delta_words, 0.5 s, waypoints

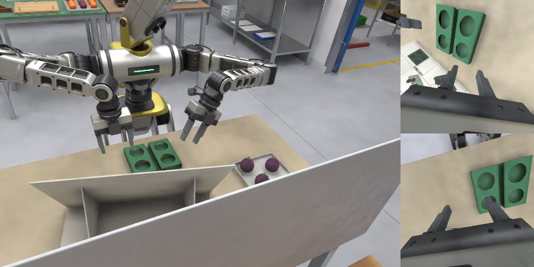R -220 619 724, 5 100 3, 91 -6 42, 78. L 11 611 772, -40 86 -31, 78 50 39, 43. Base. Camera 712, 4 61 79, 100 -7 0

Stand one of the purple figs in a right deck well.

R left 92 up 42 near 31 tipaway 2 tipright 5 L right 120 up 7 near 22 tipaway 2 ccw 7 tipright 21 open 12
